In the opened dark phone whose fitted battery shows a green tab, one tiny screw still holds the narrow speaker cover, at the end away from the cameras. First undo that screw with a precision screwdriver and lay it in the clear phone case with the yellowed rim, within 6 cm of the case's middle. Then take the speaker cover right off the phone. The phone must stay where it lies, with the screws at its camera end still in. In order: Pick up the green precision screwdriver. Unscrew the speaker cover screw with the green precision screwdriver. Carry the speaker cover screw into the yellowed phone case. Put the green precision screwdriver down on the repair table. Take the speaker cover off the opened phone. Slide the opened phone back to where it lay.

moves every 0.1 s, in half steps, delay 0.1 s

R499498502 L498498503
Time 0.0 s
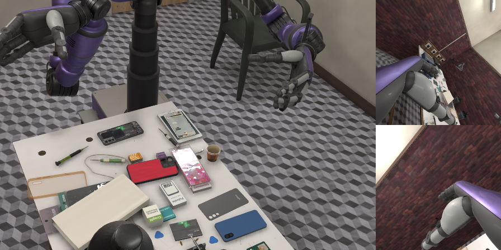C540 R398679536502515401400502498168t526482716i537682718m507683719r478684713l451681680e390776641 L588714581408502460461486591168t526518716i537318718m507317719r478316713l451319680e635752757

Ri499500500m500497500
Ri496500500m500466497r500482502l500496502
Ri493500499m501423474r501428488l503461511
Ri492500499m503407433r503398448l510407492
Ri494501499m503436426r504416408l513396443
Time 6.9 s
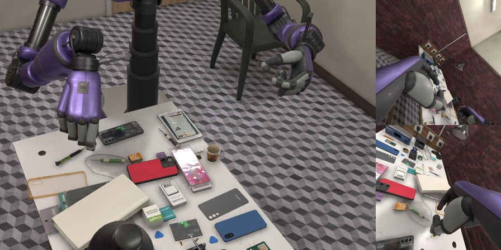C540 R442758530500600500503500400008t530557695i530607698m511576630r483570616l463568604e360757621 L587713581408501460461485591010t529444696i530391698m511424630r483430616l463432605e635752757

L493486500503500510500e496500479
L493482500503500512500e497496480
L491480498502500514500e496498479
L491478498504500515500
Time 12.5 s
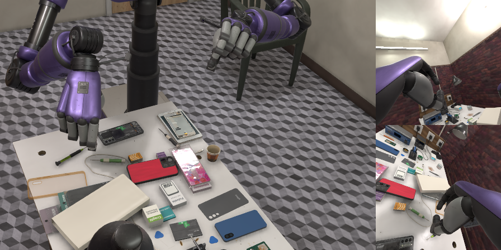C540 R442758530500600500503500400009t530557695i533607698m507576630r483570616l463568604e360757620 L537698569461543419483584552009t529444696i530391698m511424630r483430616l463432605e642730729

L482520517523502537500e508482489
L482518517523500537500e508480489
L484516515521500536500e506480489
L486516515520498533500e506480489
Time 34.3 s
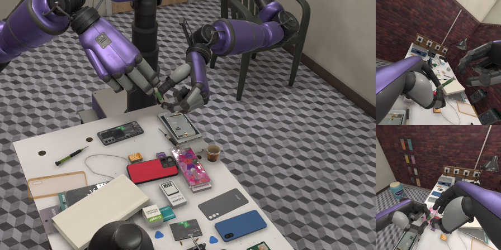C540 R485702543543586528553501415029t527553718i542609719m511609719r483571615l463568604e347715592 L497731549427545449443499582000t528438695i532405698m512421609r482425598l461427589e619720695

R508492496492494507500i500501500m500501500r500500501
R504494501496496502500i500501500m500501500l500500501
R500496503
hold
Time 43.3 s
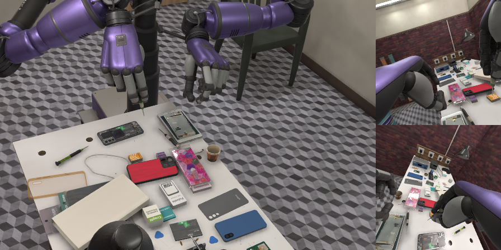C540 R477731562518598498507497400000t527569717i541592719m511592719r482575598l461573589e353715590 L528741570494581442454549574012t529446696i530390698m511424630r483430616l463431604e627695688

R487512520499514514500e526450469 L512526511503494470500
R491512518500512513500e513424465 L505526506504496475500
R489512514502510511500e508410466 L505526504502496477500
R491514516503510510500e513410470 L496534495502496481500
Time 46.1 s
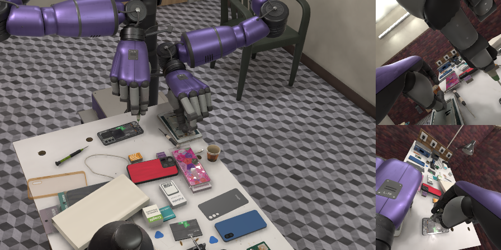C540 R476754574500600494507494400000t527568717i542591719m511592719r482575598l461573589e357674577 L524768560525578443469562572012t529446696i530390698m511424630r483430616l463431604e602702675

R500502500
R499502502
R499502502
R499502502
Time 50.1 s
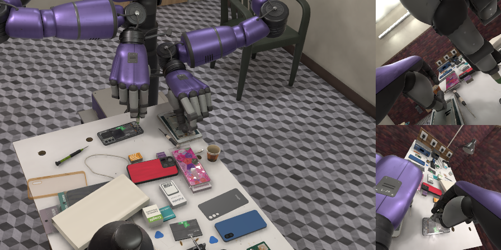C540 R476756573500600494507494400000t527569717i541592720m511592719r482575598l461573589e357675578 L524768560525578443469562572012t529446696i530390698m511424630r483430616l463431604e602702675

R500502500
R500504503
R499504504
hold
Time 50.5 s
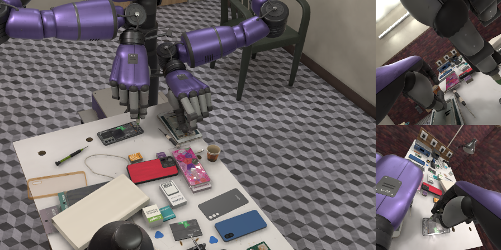C540 R476757573500600494507494400000t527569717i541591720m511592719r482575598l461573589e357676578 L524768560525578443469562572012t529446696i530390698m511424630r483430616l463431604e602702675

hold
R499502502500492500500t500509497i499496498m500496498
R499502502500482500500t500510497i499495498
R496500502500470500500e454490515
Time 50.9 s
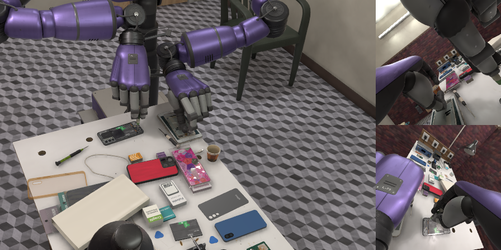C540 R476757573500600494514494401000t528569717i542591719m511591719r482575598l461573589e354676579 L524768560525578443468562572012t529446696i530390698m511424630r483430616l463431604e602702675

R496500502501462498500
R496500502500452497500
R493500502501444496500
R492500501501440496500e407486548
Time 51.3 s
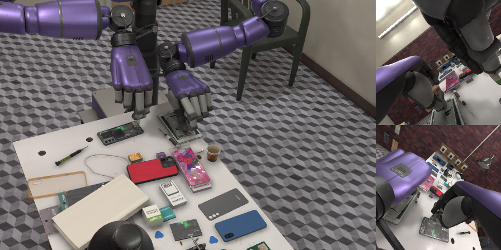C540 R476757573500600495548495412000t528569717i542591719m511592719r482575598l461573589e338672585 L524768560525578443469562572012t529446696i530390698m511424630r483430616l463431604e602702675

R494500501500440493500
R494500501502442494500
R493502500502444494500
R494500498500450493500
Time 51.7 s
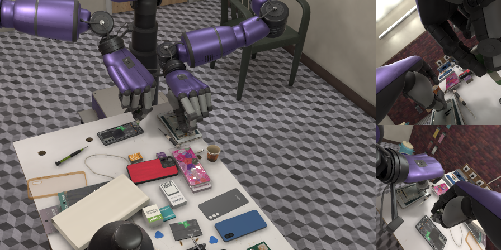C540 R476757573501600496579497439000t528569717i542591719m511592719r482575598l461573589e326669592 L524768560525578443469562572012t529446696i530390698m511424630r483430616l463431604e602702675

R494500498500454493500e483486512
R497500498502456494500
R497500498501458496500e506490495
R497500498501460496500
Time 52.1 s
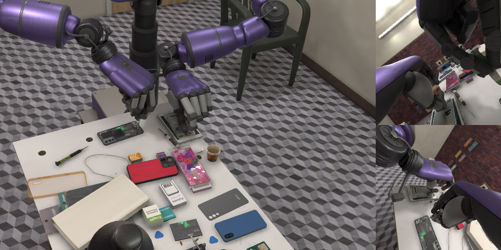C540 R475757572504600498597495477000t528569717i542591719m511592719r482575598l461573589e319665597 L524768560525578443469562572012t529446696i530390698m511424630r483430616l463431604e602702675

R498500499501462496500
R498500499501462498500e530500477
R498500499500460500500e543494469
R500500500502456501500
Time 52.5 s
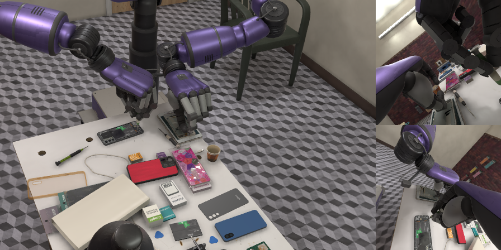C540 R475757572506600499600494504000t528569717i542591719m511592719r482575598l461573589e320664596 L524768560525578443469562572012t529446696i530390698m511424630r483430616l463431604e602702675

R500500500502452501500
R501502498502448501500
R501500498502446501500e577516453
R502498501502442501500
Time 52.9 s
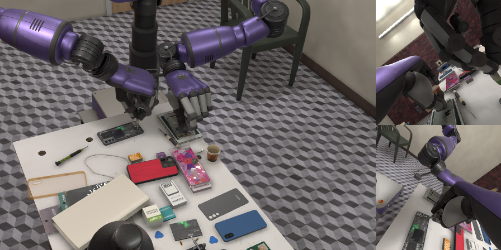C540 R475757571506600501590494542000t528569717i542591719m511592719r482575598l461573589e328666591 L524768560525578443469562572012t529446696i530390698m511424630r483430616l463431604e602702675

R503498500500440503500
R503502500500442503500e608514448
R504500501499442504500
R503498502499440504500
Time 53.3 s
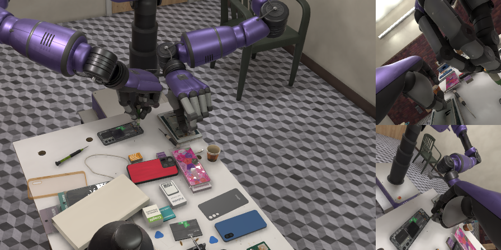C540 R476757571507600504557493581000t528569717i542591720m511592719r482575598l461573589e347668581 L524768560525578443469562572012t529446696i530390698m511424630r483430616l463431604e602702675

R503500502500440507500e624506458
R504500501498440506500
R504498501498440506500
R502500504498440506500e619502474
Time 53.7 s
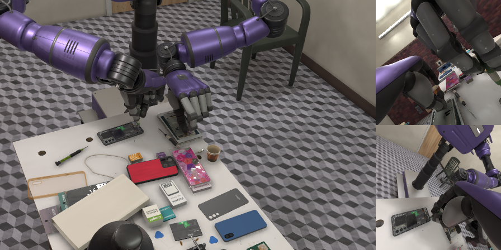C540 R476757571504600507515493599000t528569717i542591720m511592719r482575598l461573589e366670575 L524768560525578443468562572012t529446696i530390698m511424630r483430616l463431604e602702675

R503500502496440505500
R503498502496444505500
R502500504495452506500e600500487
R502498504496462505500
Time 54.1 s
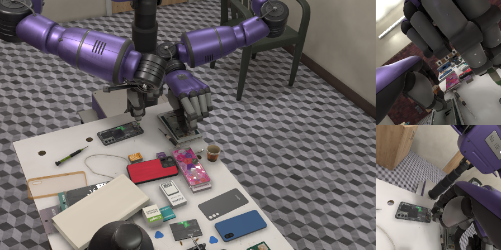C540 R476757571502600507477494597000t528569717i542591720m511592719r482575598l461573589e378669572 L524768560525578443468562572012t529446696i530390698m511424630r483430616l463431604e602702675

R502498504496472505500
R500500503498482503500
hold
R499496502
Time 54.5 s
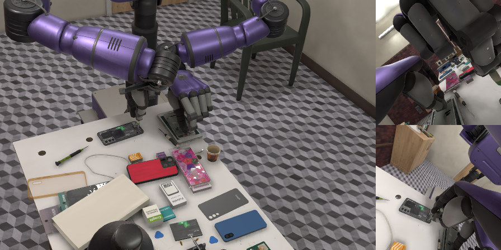C540 R477757571499600505459495591000t528569717i542591720m511592719r482575598l461573589e386668571 L524768560525578443469562572012t529446696i530390698m511424630r483430616l463431604e602702675

R499492502t500508497i499496498
R499488502t499506498m500497498
R499486502i499497499m500497499
R499490502
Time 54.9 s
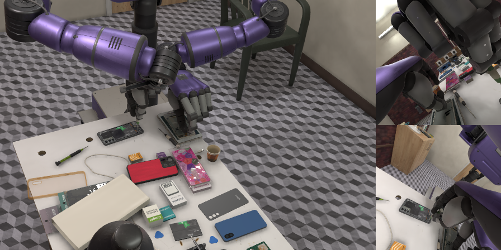C540 R476756571499600505459495591000t528569717i542591719m511592719r482575598l461573589e387667571 L524768560525578443469562572012t529446696i530390698m511424630r483430616l463431604e602702675

hold
hold
R501498496508516503500e528510499
R502496491512534504500
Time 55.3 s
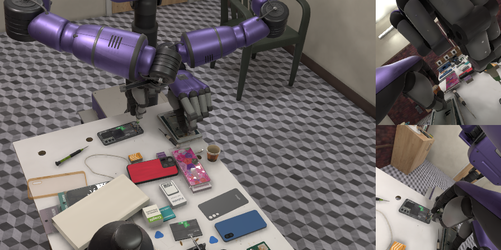C540 R477755571498600506461494592000t528569717i542592720m511592719r482575598l461573589e386667571 L524768560525578443469562572012t529446696i530390698m511424630r483430616l463431604e602702675

R497496490509554502500t500507498i498496498m500496498
R493498500501570498500t500508498i498495498e432518507
R489496504498582496500t500510497
R491492506499588494500m500496498e375510527
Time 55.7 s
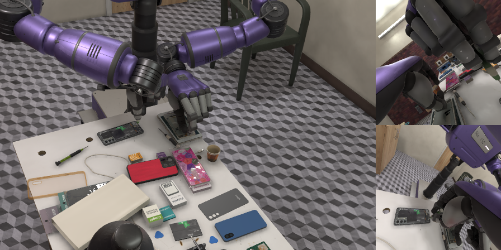C540 R476755570499599511505489599000t528569717i541592719m511592719r482575598l461573589e378668572 L524768560525578443469562572012t529446696i530390698m511424630r483430616l463431604e602702675

R490492503500590493500m500495498e368506536
R490492503500592493500e369504545
R492494507500590493500e377504551
R494492508500576490500e396502550
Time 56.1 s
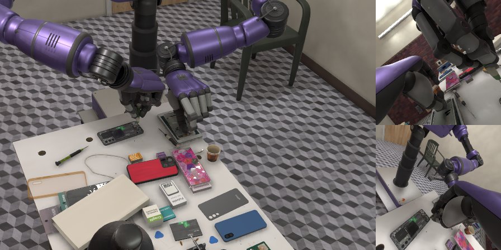C540 R475754570504600506574493567000t528570717i541592719m511592719r482575598l461573589e341666583 L524768560525578443469562572012t529446696i530390698m511424630r483430616l463431604e602701675

R494494508500564490500e418502543
R495496506500560493500
R495494506499556494500
R497494508498546493500
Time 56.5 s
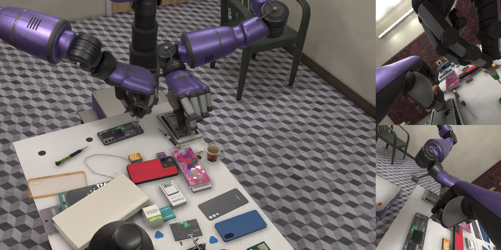C540 R475754571508600503595492530000t528570717i541592719m511592719r482575598l461573589e327664591 L524768560525578443469562572012t529446696i530390698m511424630r483430616l463431604e602702675

R498496509498538493500
R500496507498536496500
R500496507498536499500e496490502
R498496509498536499500
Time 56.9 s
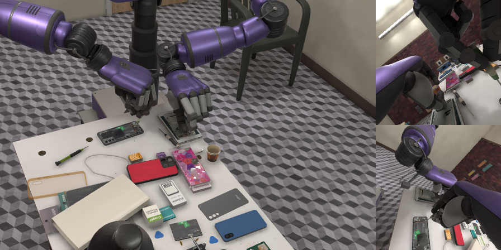C540 R475754572510600499600490498000t528570717i541592719m511592719r482575598l461573589e318663597 L524768560525578443469562572012t529446696i530390698m511424630r483430616l463431604e602702675

R498498509498536499500
R500500507498536499500
R502500507498536499500
R503498510497536500500
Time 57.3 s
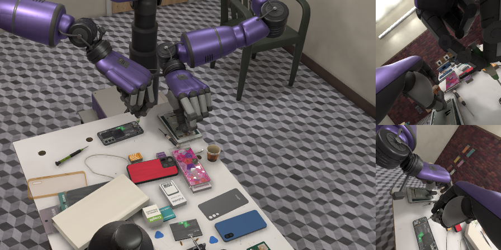C540 R475754572510599496595490469000t528570717i541592719m511592719r482575598l461573589e315662600 L524768560525578443469562572012t529446696i530390698m511424630r483430616l463431604e602702675

R501498508497536500500
R502500507499536502500
R502500507499540502500
R505500506499550502500
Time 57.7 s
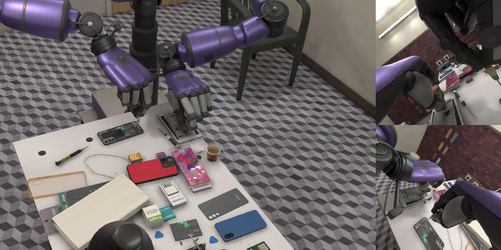C540 R475754573508599493581489442000t528570717i541592719m511592719r482575598l461573589e318665598 L524768560525578443469562572012t529446696i530390698m511424630r483430616l463431604e602702675

R505502506498556503500
R505502506499556504500
R508502506501560506500e634510428
R508502506500566507500e655510423
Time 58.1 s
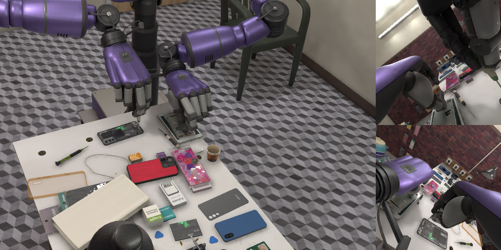C540 R476754573506599491542489410000t528570717i541592719m511592719r482575598l461573589e336669586 L524768560525578443469562572012t529446696i530390698m511424630r483430616l463431604e602702675

R506502505498560509500e651514435
R505502506500546510500e627514453
R505500504500528510500
hold
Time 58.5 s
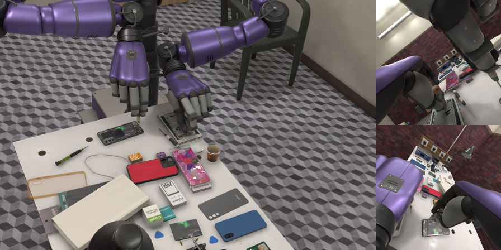C540 R476755574502599489508489401000t528570717i541592719m511592719r482575598l461573589e355671578 L524768560525578443469562572012t529446696i530390698m511424630r483430616l463431604e602702675

hold
R499498502
Rt499506498i499496498m500497498
hold
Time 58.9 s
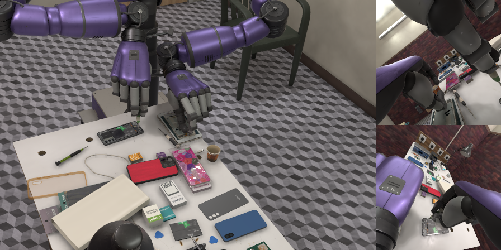C540 R476755574499599489507489401000t528570717i541592719m511592719r482575598l461573589e361671576 L524768560525578443469562572012t529446696i530390698m511424630r483430616l463431604e602702675

hold
R499504502i499496499
R497508500
R499508502
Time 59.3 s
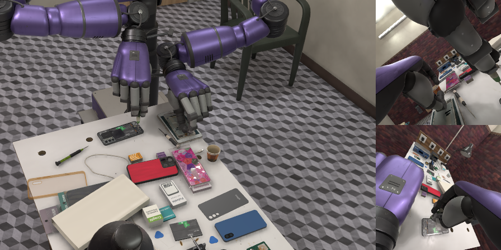C540 R476756573498599489507489401000t528569717i542592719m511592719r482575598l461573589e361672576 L524768560525578443469562572012t529446696i530390698m511424630r483430616l463431604e602702675

R499504502
R499502504
R499504504
R500504503
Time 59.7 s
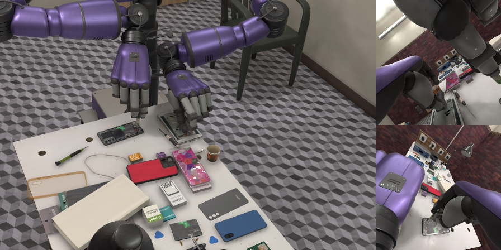C540 R476757573498599489507489401000t528569717i542592719m511592719r482575598l461573589e361672576 L524768560525578443469562572012t529446696i530390698m511424630r483430616l463431604e602702675

R499504502
hold
Rt499508498i499495499m500496499
Rt499509497i498495498m499495498
hold
